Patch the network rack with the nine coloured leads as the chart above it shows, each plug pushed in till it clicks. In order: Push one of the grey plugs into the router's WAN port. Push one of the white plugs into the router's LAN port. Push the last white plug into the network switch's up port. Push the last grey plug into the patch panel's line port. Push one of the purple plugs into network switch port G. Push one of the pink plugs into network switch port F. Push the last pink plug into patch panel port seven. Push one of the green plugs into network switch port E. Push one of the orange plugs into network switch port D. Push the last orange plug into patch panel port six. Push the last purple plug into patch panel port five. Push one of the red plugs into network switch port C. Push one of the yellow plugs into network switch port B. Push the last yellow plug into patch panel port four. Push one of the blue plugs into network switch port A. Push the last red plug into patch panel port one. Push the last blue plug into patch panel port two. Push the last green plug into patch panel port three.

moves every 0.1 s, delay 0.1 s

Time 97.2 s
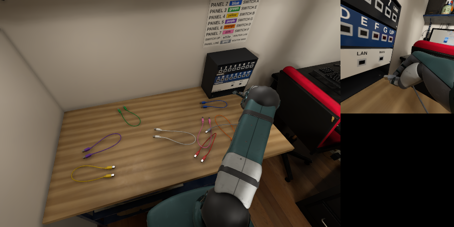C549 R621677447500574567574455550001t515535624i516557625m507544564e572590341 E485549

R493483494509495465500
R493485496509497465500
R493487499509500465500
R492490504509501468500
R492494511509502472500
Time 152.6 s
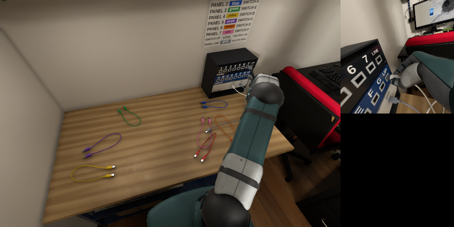C549 R626652459481555582597497524001t513535624i516559625m507545563e571586339 E485549

hold
R498500504500500500500
hold
R498500503
Rt505519493i504480492m500500501
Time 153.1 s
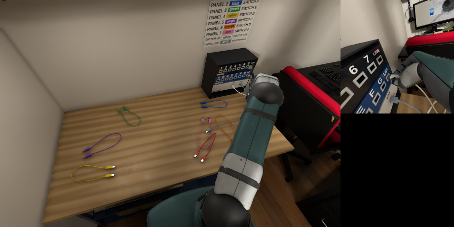C549 R626652459481555581597497525001t514536624i516559625m507545563e571585339 E485549

Rt506529487i506470486
Rt506533484i506467483
Rt506532484
Rm500500499
R498500503
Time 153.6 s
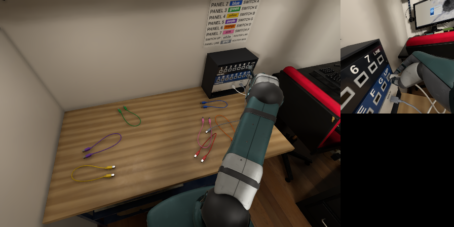C549 R625652459481555581597497525000t515537624i516559625m507545563e571586339 E485549

R497500505500499500500
R496500507
R496500508
R495500510500499500500
R495501511
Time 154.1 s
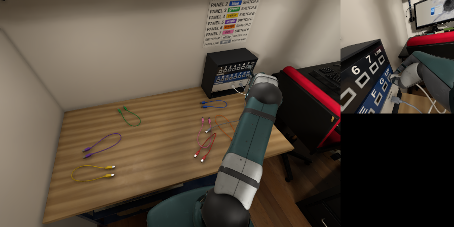C549 R625652461481555581597497525000t514537624i516559625m507545563e571586340 E485549

R495501512t506532484
R494501511500499499500
R494501510
R495501509
R497501505
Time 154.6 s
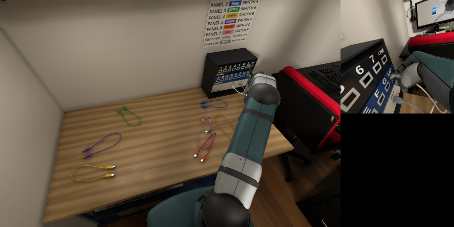C549 R624652462480555581597497526000t512538623i516560626m507545563e570588341 E485549

R499502503501500500500
R499501502
R499501503
R498501504
hold
R500501501500500500500
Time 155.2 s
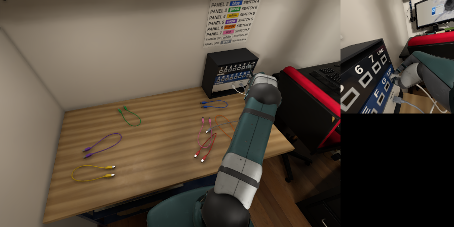C549 R625652461480555581597497525000t513538623i516559626m507545563e571587340 E485549

hold
hold
hold
R500500500t505532484
hold
hold
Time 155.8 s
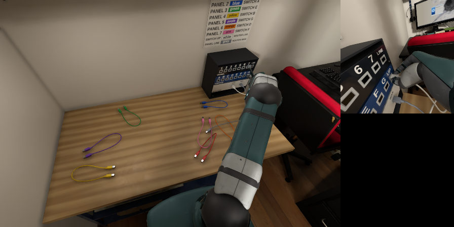C549 R625652461481555581597497525000t513537624i516559626m507545563e571587340 E485549

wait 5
Rt504529487i505470485
Rt502514495i502485495
Rt500499500i500501500
Rt500498500i499503500
Rt500496500i500504500
Rt501491500i500508500m500500502
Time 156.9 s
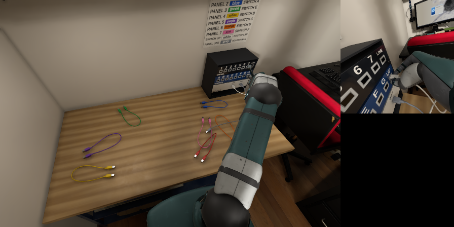C549 R625652461481555581597497525004t513534624i516562626m507545563e571587340 E485549

Rt501491500i499505500m500499507
R499500500t501494500m499500507
Rt501499500m499500506
R497494496499500500500m500500502
R493486489498500501500m500500502
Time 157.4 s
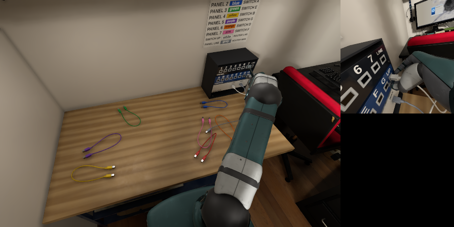C549 R625652460480555581597497525015t514526624i515567626m506545570e571587340 E485549

R486481475495500502500m500500502
R478482460491500504500
R473486452488499505500m500500502
R471490451486498504500
R468498453485494499500
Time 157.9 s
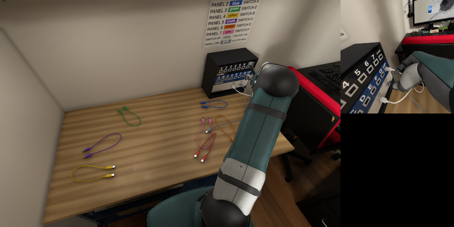C549 R615644442476565573596506526014t515527624i515567626m506544573e565566330 E485549

R464505456483488494500m500499501
R462512459483482488500
R461517462483478484500
R462521466485475482500m500500501
R463523469486474481500
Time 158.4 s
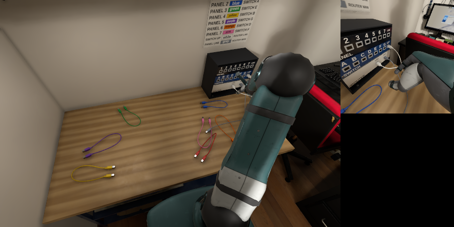C549 R596650417475587543586499552013t515527624i515567626m506543574e557551317 E485549

R464523471487473481500
R464523472488472481500
R465523473489472481500
R465524473489472482500
R465525473490472482500
